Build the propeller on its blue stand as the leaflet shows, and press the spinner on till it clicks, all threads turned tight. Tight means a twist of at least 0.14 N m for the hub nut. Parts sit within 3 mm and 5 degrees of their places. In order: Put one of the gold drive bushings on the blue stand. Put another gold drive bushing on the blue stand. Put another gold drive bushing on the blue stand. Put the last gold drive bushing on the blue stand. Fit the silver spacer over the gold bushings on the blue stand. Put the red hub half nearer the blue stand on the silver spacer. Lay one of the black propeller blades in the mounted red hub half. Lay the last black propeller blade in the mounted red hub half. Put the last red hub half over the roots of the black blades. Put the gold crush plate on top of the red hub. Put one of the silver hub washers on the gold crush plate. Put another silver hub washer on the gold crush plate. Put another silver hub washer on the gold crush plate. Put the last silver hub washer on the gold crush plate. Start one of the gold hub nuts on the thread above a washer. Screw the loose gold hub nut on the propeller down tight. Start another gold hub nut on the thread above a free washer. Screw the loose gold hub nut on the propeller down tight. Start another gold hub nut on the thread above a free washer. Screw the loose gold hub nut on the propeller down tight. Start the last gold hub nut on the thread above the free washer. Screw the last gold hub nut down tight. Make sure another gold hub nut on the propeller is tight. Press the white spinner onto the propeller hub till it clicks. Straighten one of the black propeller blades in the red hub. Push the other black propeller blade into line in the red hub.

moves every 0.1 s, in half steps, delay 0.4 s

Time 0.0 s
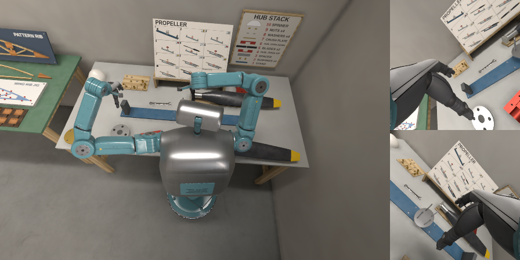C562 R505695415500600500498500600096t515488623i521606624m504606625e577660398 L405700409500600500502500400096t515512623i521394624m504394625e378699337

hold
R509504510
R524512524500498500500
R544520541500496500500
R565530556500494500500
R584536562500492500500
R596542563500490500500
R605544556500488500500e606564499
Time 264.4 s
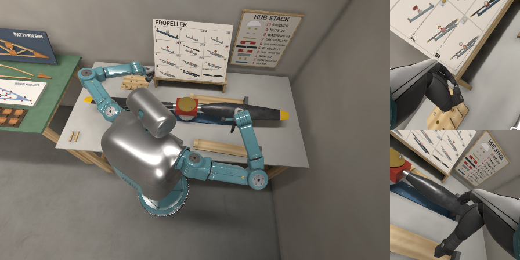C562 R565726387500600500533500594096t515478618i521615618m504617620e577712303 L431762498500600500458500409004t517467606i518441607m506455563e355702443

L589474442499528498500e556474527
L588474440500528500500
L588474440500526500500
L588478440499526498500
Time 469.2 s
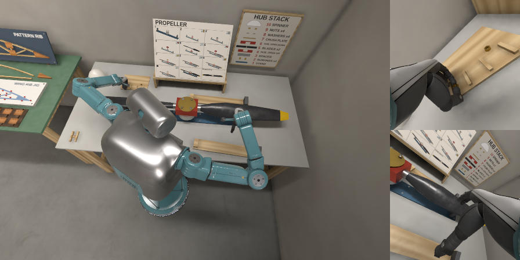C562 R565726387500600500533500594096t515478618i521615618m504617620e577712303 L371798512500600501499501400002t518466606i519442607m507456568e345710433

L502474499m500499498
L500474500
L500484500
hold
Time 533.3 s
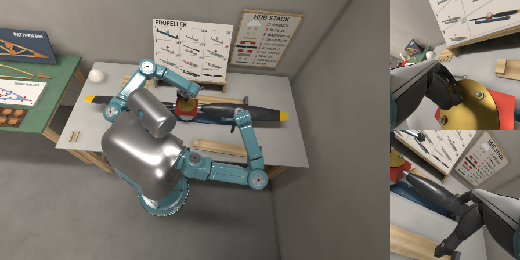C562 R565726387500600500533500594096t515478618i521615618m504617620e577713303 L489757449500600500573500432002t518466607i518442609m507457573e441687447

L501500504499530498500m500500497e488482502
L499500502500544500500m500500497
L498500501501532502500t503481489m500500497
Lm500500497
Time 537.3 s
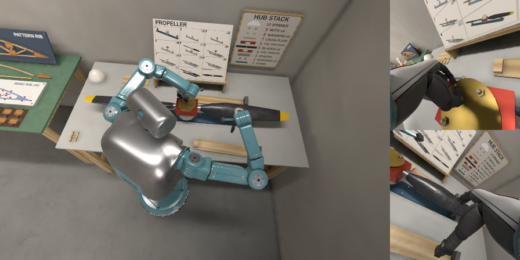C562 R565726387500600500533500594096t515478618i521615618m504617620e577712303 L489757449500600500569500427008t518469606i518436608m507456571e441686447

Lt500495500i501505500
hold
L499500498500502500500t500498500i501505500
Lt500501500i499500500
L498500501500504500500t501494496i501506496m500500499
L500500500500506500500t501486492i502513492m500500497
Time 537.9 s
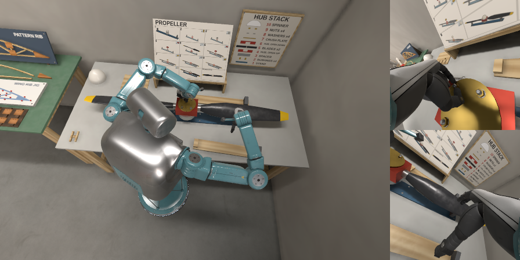C562 R565726387500600500533500594096t515478618i521615618m504617620e577712303 L489757450500600500569500427007t518469606i518437608m507457574e441686447

L500500500500506500500t502481489i504517489
L500500500500508500500m500500497
L500500500500512500500t502481489i504518489m500500497
L500500500500514500500m500500497
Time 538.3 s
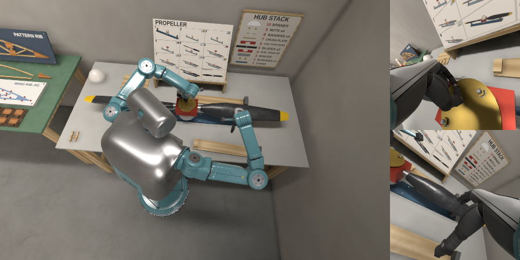C562 R565726387500600500533500594096t515478618i521615618m504617620e577712303 L489757449500600500567500426004t518467606i518441607m507456574e440685447

Lm500500497
hold
Lm500500497
hold
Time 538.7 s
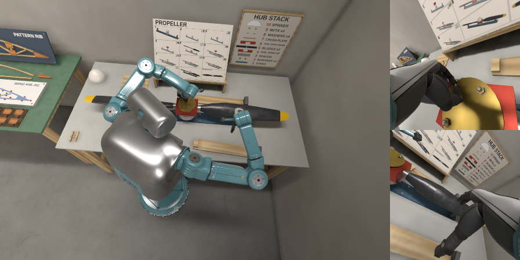C562 R565726387500600500533500594096t515478618i521615618m504617620e577712303 L489757449500600500562500422002t518466606i518441607m507456570e440685447

L500502500500506500500m500500497
L500502500500528500500
L501502498500546500500
L501502498500536500500t500482489i504518488m500499499
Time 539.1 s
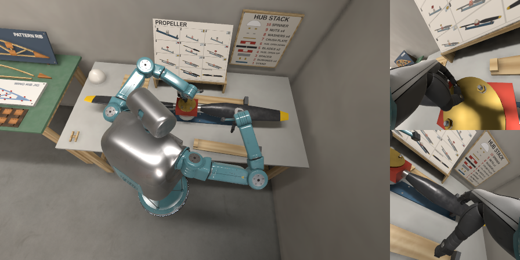C562 R565726387500600500533500594096t515478618i521615618m504617620e577712303 L489757449500600500560500420002t519466607i518441608m507456566e439685447

hold
L503502497
hold
L503502497498506501500
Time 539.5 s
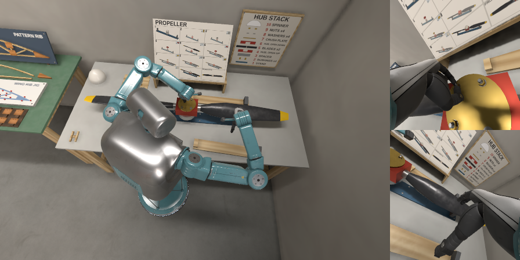C562 R565725387500600500533500594096t515478618i521615618m504617620e577712303 L489757449500600501541501409001t519465606i518441608m507456564e436684449

L504502499498528501500e485492505
L504502499500546500500
L504502499499536498500
hold
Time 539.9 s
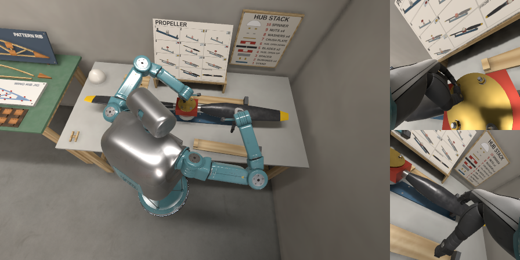C562 R565726387500600500533500594096t515478618i521615618m504617620e577712303 L489757449500600501538501408001t519465606i518441608m507455563e435683449

L506502498500504500500
hold
L506502498500504500500i504519487
L506502498498520501500
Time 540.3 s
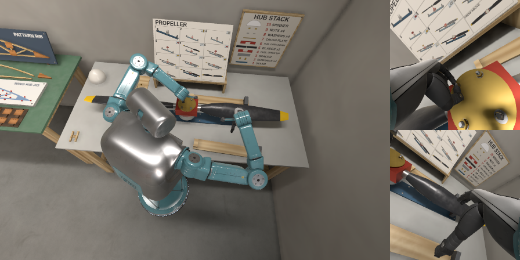C562 R565726387500600500533500594096t515478618i521615618m504617620e577712303 L488757449500600500516500401001t519464606i518441608m507455563e431682451

L506502498498534501500
L506502498500528500500t499484491
hold
hold
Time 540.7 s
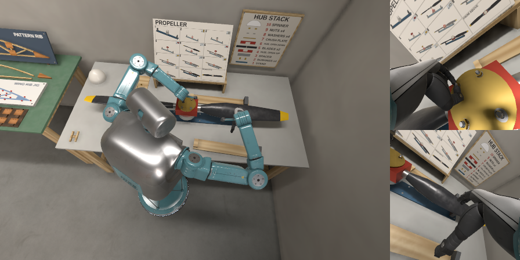C562 R565726387500600500533500594096t515478618i521615618m504617620e577712303 L488757449500600500512500401001t519464606i518441608m507455563e430682451

L506502498500522500500e486492502
L506502498500538500500
L503502497500528500500
hold
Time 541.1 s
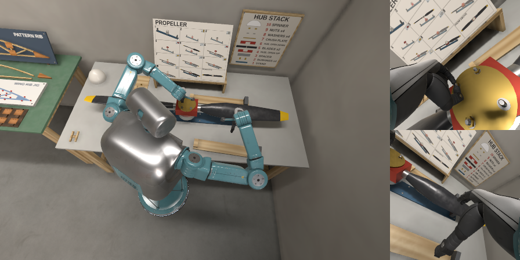C562 R565726387500600500533500594096t515478618i521615618m504617620e577712303 L489757450499600500498500400001t519464606i518441608m507455563e427681452

L505502496
Li505520486
L505502496498506501500
L503502497498522501500
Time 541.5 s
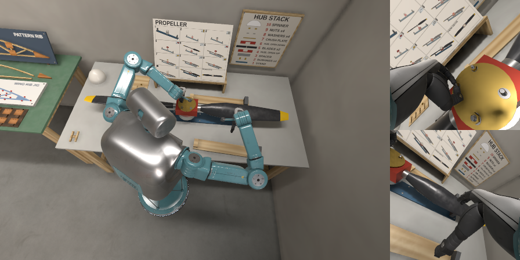C562 R565726387500600500533500594096t515478618i521615618m504617620e577712303 L489757450500600501481501402001t519464606i518441608m507455563e423680453

L503502497499536498500
L503502497500528500500
hold
hold
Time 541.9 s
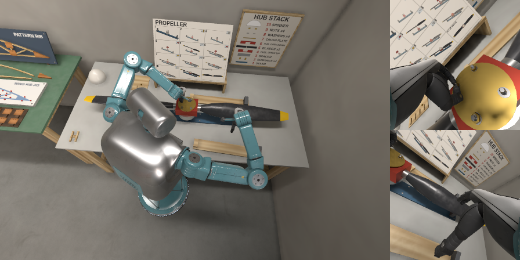C562 R565726387500600500533500594096t515478618i521615618m504617620e577712303 L489757450499600500478500402001t518465606i518441608m507455563e422680453

hold
L506502498499500498500t499488493i503516489
L504502501500496500500t500496498i501506497
L504502501500496500500t500501500i500499500
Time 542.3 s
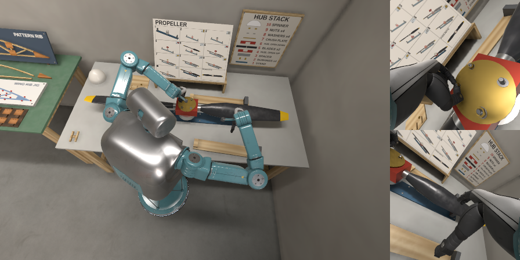C562 R565726387500600500533500594096t515478618i521615618m504617620e577712303 L489756450499600501464500407001t519465606i518441608m507455563e418681454

L506502500498496501500t500501500i499498500
Lt501502500i500497500
L501502502500498500500t501503500i500497500
Lt500505500i499495500m500500502
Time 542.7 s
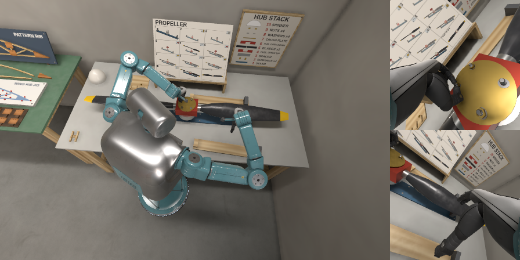C562 R565725387500600500533500594096t515478618i521615618m504617620e577712303 L488757450500600501466500406002t518465606i519441608m507455563e418681454

L500500500500498500500t499505501m500501506
Lt499502500i500498499m500502507
Lm499501507
Lm499500505
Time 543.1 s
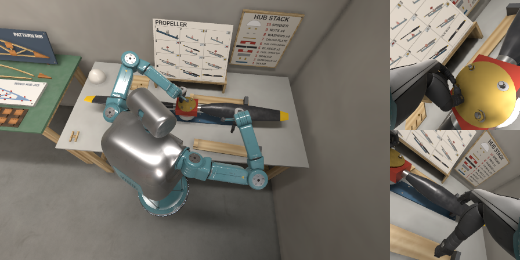C562 R565726387500600500533500594096t515478618i521615618m504617620e577712303 L489757450500600500468500405006t519468606i518438608m507455563e419681454

Lm500499504
L500498500t499502500i499498500
L500480500e496484495
L500458500t500501500e493470490
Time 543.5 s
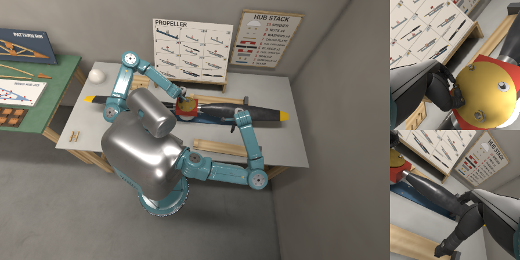C562 R565726387500600500533500594096t515478618i521615618m504617620e577712303 L489757450500600500468500405010t518471606i518435608m506457571e419681454

L498450501
L492452507
L473468521
L453486537500498500500
